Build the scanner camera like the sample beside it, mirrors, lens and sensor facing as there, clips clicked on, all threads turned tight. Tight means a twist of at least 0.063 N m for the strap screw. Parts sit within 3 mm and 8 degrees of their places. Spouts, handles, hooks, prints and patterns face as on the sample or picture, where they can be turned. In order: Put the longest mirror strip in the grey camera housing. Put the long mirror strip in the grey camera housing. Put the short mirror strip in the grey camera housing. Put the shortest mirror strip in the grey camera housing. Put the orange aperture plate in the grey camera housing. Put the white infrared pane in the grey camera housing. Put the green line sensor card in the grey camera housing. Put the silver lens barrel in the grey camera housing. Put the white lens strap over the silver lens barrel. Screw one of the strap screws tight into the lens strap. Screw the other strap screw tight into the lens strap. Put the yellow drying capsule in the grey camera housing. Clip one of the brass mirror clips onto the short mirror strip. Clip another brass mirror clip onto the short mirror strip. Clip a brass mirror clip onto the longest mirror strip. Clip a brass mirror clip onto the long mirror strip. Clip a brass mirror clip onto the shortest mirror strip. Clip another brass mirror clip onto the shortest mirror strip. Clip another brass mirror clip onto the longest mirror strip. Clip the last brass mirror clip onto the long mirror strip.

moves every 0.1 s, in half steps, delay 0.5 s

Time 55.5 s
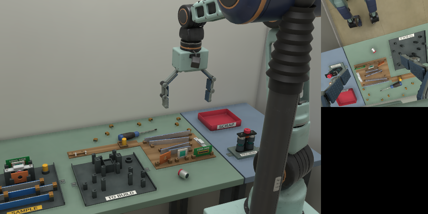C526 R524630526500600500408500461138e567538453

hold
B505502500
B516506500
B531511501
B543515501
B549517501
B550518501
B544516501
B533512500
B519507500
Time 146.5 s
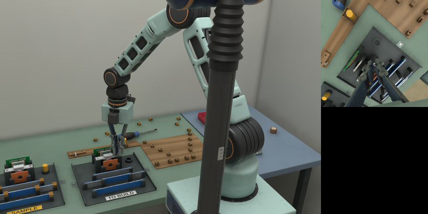C526 R467684540500600500594500466007e519552504

R500504500500614500500e473504470
R500504500500612500500
R500504500500612500500
R500504500500612500500
R500504500502612499500
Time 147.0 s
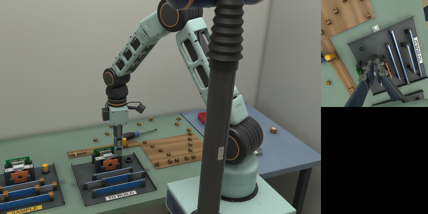C526 R467684540500600500517500402007e513552498

R500504500502614499500
R500504500500612500500
R500504500500612500500
R500504500502614499500e466514468
R500504500502614499500
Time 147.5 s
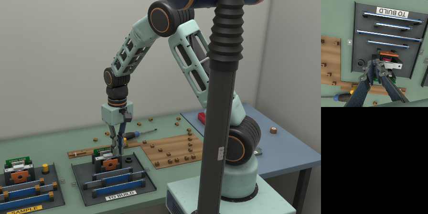C526 R467684540500600500423500436007e507553491

R500504500500614500500
R500504500500614500500
R500504500500612500500
R500504500500612500500e466526468
R500504500500612500500
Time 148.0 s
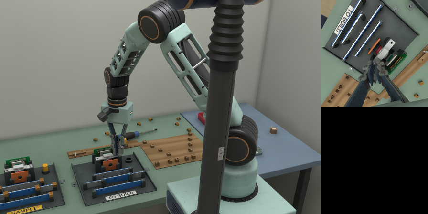C526 R467684540501600500406500535007e501555484

R500504500500614500500
R500504500500614500500
R500504500499612498500
R500504500499612498500
R500504500500606500500e467536470
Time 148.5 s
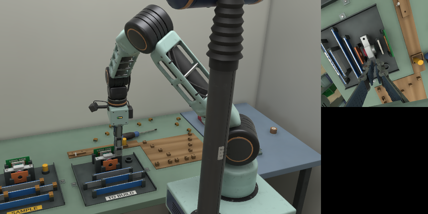C526 R467684540500600500483500599007e493560476

R500504500502566499500
R500504500500524497500
hold
R501504502500502500500
hold
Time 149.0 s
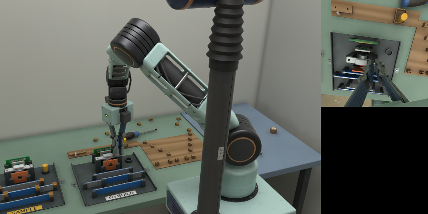C526 R467684540500600500577500564007e486566469

R500500500
hold
hold
hold
hold
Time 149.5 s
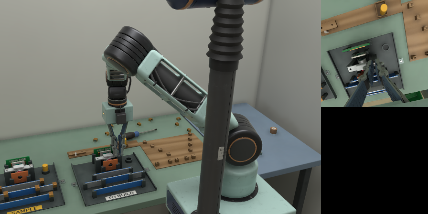C526 R467684540500600500593500538007e483570466

R500500500500500500510
R500500500500500500505
hold
hold
hold
hold
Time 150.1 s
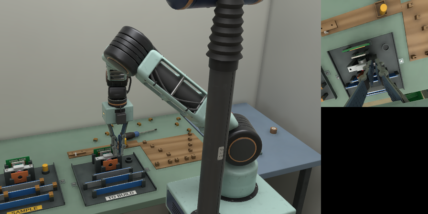C526 R467684540500600500593500538007e483570466

hold
hold
R500502500500474500500
R500500500500428500500
R503500500500398500500
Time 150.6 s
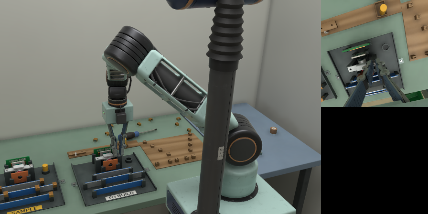C526 R467683540500600500593500538012e483569466

R501500502500390500500
R500500500500388500500
R500500500500388500500
R500500500500388500500e525478524
R500500500501388502500
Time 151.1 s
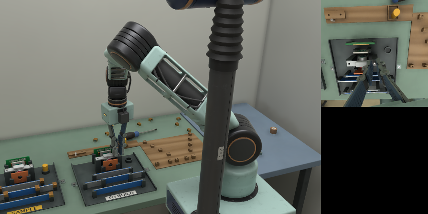C526 R467683540500600500574500567012e485567468

R499500498500388500500
R500500500500388500500
R498500501500388500500
R500500500500388500500
R502500499500390500500
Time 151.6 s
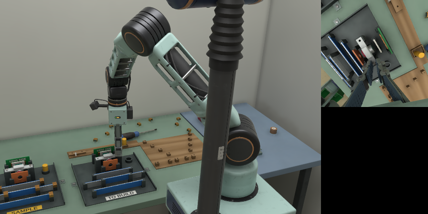C526 R467683540501600500478500598012e493560476

R500500500500388500500e521492522
R499500498500388500500
R499500498500390500500
R502500499500388500500
R502500499500388500500
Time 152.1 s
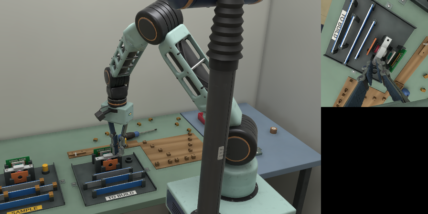C526 R468683540501600500404501529012e500555483

R500500500500388500500
R500502500500388500500
R500500500500388500500
R502500499499388498500
R500500500500388500500e515500518
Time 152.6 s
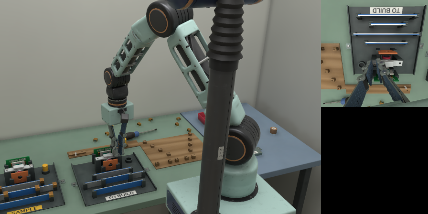C526 R468684540500600501428501431012e507553490

R500500500500388500500
R500500500500388500500
R501500502500388500500
R501500502500388500500
R500500500500388500500
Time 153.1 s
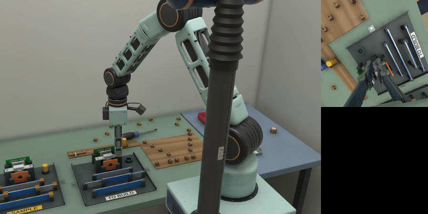C526 R468684540500600500525500403012e513552497

R498500501500388500500
R498500501500390500500
R500500500500390500500
R500502500500388500500
R500502500500414500488
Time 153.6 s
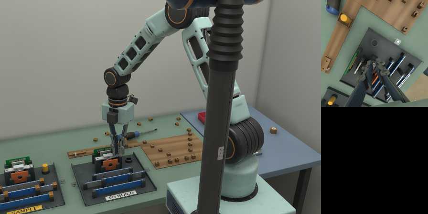C526 R468684540500600500597500475012e519552503

R499500498500458500500
R499500498
hold
R500500500
hold
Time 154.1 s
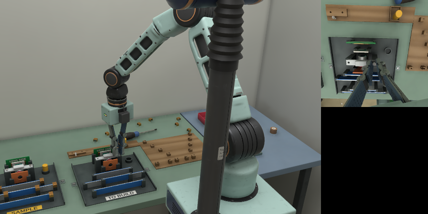C526 R467684540501600500571500570012e524554510

R500500500498526501500
R500500500498570501500
R500500500500600500500
R500500500502610499500
R500500500502612499500
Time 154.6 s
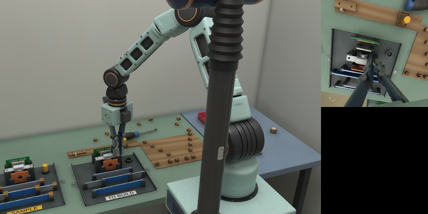C526 R467684540501600500564500577007e525554512

R500500500500610500500
R500500500500612500500
R502500499500612500500e475496469
R502500499500612500500
R502500499500610500500
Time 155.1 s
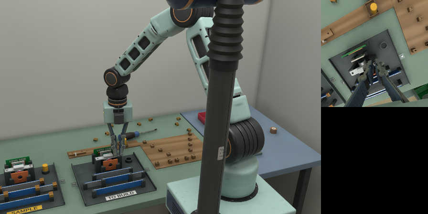C526 R467684540500600500599500511007e522553508

R502500499499610498500
R502500499499612498500
R502500499499614498500
R502500499500612500500
R502500499500612500500
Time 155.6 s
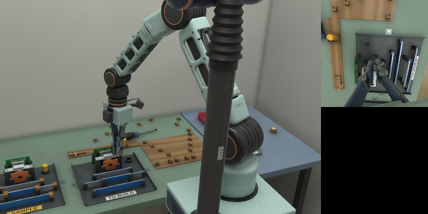C526 R467684540499600500558501419007e516552500

R502500499500612500500
R502500499499610498500e474506472
R500500497499612498500
R500500497500614500500
R500500497500612500500
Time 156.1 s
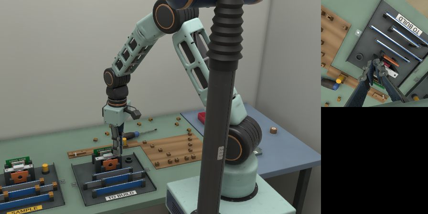C526 R467684540500600501457501410007e511552494

R500500497500610500500
R499500498500612500500e470512470
R499500498500610500500
R499500498500612500500
R500500500500612500500
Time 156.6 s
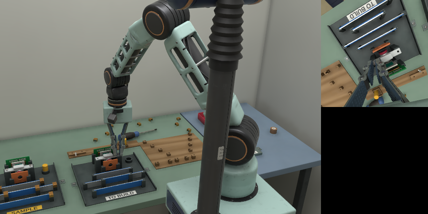C526 R467684540500600500400500493007e505554488

R500500500500612500500
R500500500500612500500
R500500500500612500500e468526467
R500500500500612500500
R500502500500612500500
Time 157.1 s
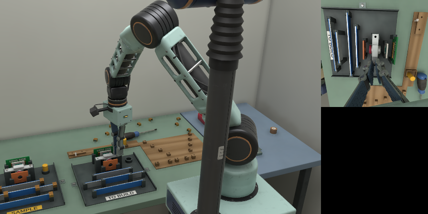C526 R467684540500600500444500583007e498557481

R500502500500612500500
R500502500500610500500
R500502500502586499500
R500502500500542497500
hold
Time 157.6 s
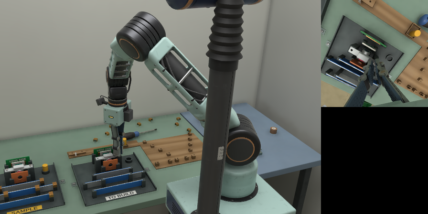C526 R467684540500600500545500589007e490562473

R500502500500500500500
hold
hold
R500502500500500500510
R500502500500500500505
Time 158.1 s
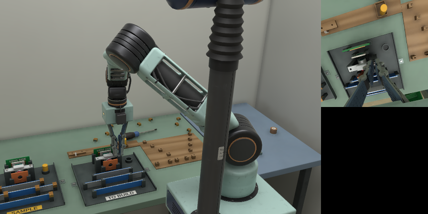C526 R467684540500600500593500538007e484568467

hold
R500502500
R501502502500474500500
R501502502500428500500e514484517
R503502500499398498500
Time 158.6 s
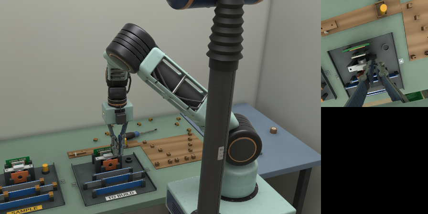C526 R467683540500600500593500538008e484568467

R502502499499390498500
R500502500500386500500
R500502497500386500500
R500502497500386500500
R500502500500386500500
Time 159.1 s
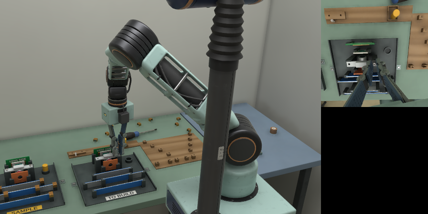C526 R467683540500600500574500567012e486566468

R500502500500390500500
R500502500500388500500e525486524
R500502500500388500500
R500502500500388500500
R500502497500390500500
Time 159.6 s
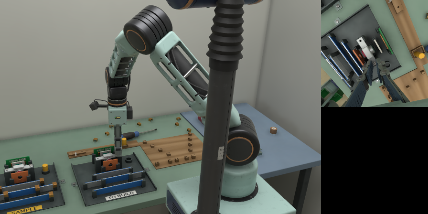C526 R467684540501600500478500597012e494559476

R500502497500386500500
R499502496500386500500
R499500498500388500500
R502500499500388497500
R501500502500388500500e517496520
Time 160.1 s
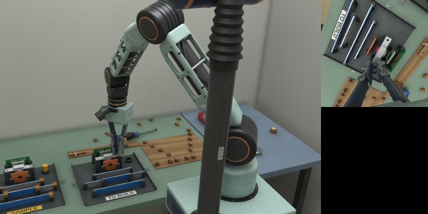C526 R467684540500600500404500528012e501555484

R498500501500388500500
R500502500500386500500
R500500500500388500500
R502500499500388500500
R500500500500390500500
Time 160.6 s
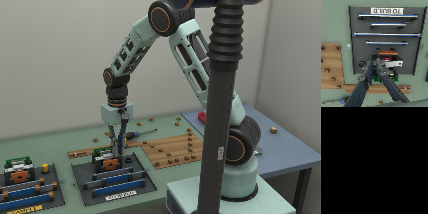C526 R468684540501600501429501430012e508553491

R500500500500390500500
R501500502500388500500
R501500502500390500500
R500500500500388500500
R500500500500386500500e517502520
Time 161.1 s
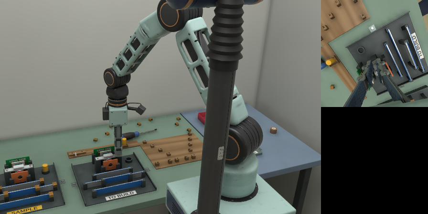C526 R467684540500600500527500404012e514552497

R500500500500388500500
R498500501500388500500
R498502501500388500500
R500502500500388500500
R499500498500414500488
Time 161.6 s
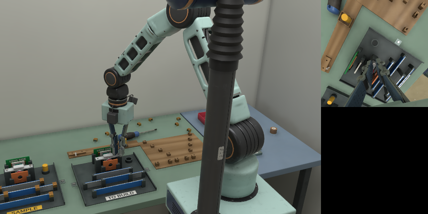C526 R468684540500600500597500476012e520552504

R499500498500458500500
hold
hold
hold
hold
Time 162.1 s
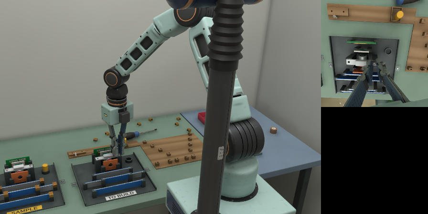C526 R467684540500600500570500572012e525554511

R500502500500524500500
R500502500498570501500
R500502500498602501500
R500502500500612500500
R500502500502614499500
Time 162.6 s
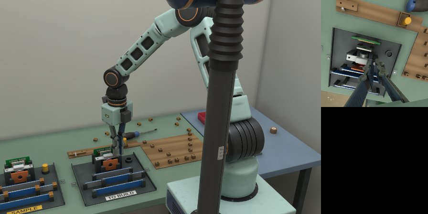C526 R467684540501600500562500578007e526554512

R500502500500612500500
R500502500500612500500
R500502500500612500500
R500502500499612498500
R500502500499612498500
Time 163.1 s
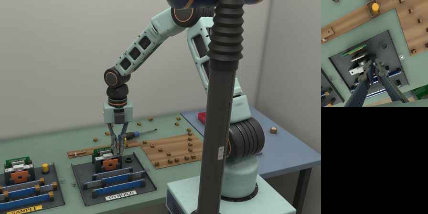C526 R467684540500600500599500513007e523553508

R502502499500612500500
R500502497500614500500
R500502497500612500500e474502472
R500502497499612498500
R500502497499612498500
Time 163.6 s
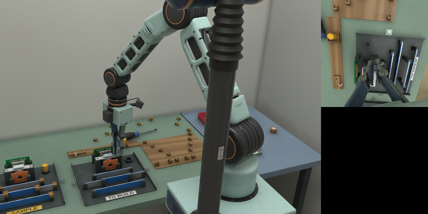C526 R467684540500600500560500420007e517552502

R500502497500610500500
R500502497500610500500
R499502498500612500500
R499502498498612501500e473508473
R499502498498612501500
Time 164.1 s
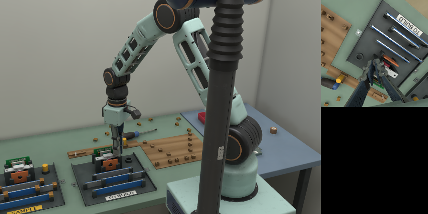C526 R467684540500600501459501409007e511552495

R499502498500612500500
R499502498500610500500
R499502498500610500500
R499502498500612500500
R499502498500612500500
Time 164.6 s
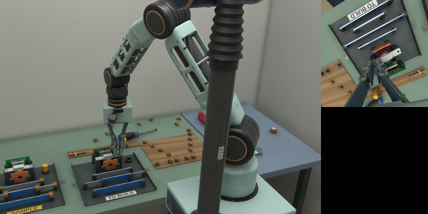C526 R467684540500600500400500492007e505553488

R499502498500612500500
R499502498500612500500e469522469
R500502500500614500500
R500502500500612500500
R500502500500612500500
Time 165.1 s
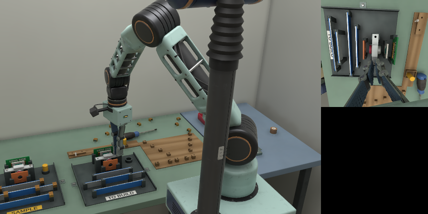C526 R467684540501600500444500583007e498556481

R500502500500610500500
R500502500500610500500e469532469
R500502500500586500500
R500502500500544500500
hold
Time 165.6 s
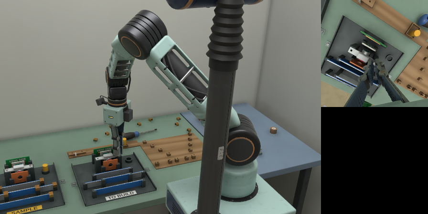C526 R467684540500600500546500589007e491562474

hold
R500502500500500500510
R500502500500500500505
hold
R500502500
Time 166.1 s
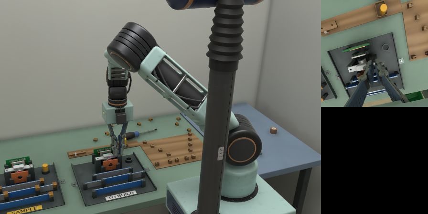C526 R467684540500600500593500537007e485568468

R500502500500492500500
R500502500500456500500
R503502500502416499500
R503502500502400499500
R500502500500396500500
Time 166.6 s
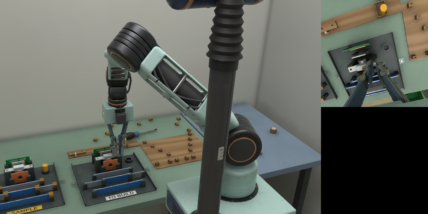C526 R467683540500600500593500537011e485568467

R500502500499396498500
R500502500500396500500
R500502500500398500500e522482523
R502502499500398500500
R500502500500396500500
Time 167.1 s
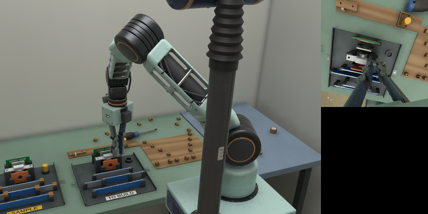C526 R467683540500600500555500584011e489563471

R500502500500396500500
R498502501500396500500
R499502498500404500488
R499502498500440500500
hold
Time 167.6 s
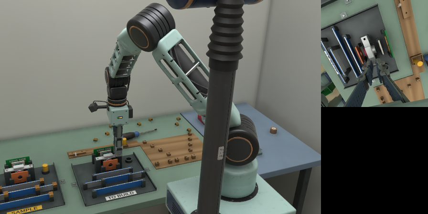C526 R467684540500600500461500592012e496558478

hold
hold
hold
R499502498500508500500
R499502498500544500500
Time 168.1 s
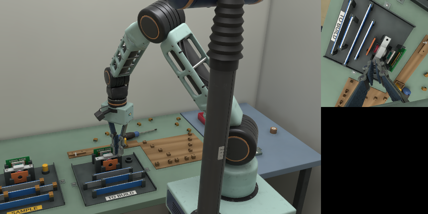C526 R467684540501600500408500540007e502555485

R499502498498584501500e475512476
R499502498498602501500
R499502498500604500500
R499502498500606500500
R499502498500606500500
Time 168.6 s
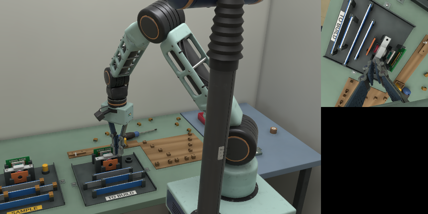C526 R467684540501600501411500545007e502555485

R497502500500606500500
R497502500500606500500
R497502500500606500500
R497502500500606500500e469530469
R497502500500606500500
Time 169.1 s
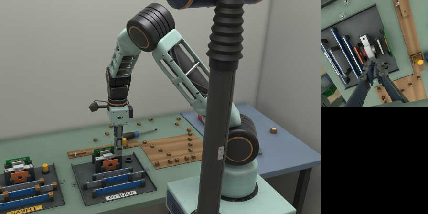C526 R468684540500600500483500599007e495558478

R498502501500598500500
R498502501500562500500
R498502501500526500500
hold
hold
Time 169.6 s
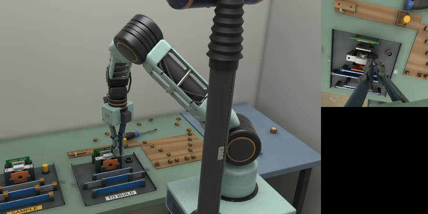C526 R467684540500600500572500569007e488564471

R500500500500500500500
hold
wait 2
R500500500500500500510
R500500500500500500505
hold
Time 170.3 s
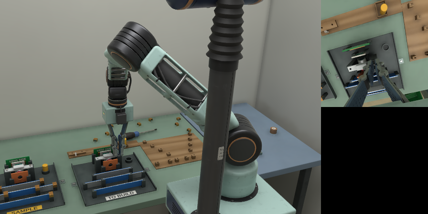C526 R467684540500600500592500538007e485567468

hold
R498502501500498500500
R498502501500462500500
R501502502500416500500
R501502502500392500500
R500502500502386499500
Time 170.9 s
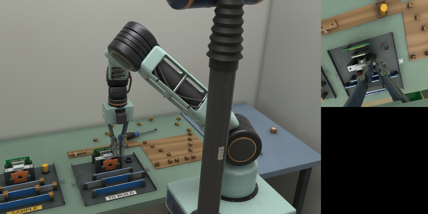C526 R467683540500600500592500538012e485567468

R499502498500386500500
R500502500500386500500
R501502502500386500500
R502502499500384500500
R500502500500384500500e523486525
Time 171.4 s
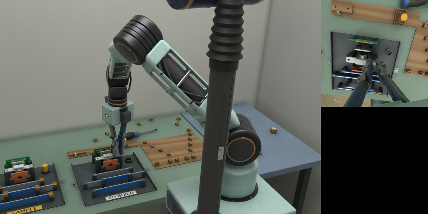C526 R468683540500600500561500579012e489563472

R499502498500386500500
R499502498500386500500
R500502497500386500500
R502502499500386500500
R500502497499386498500
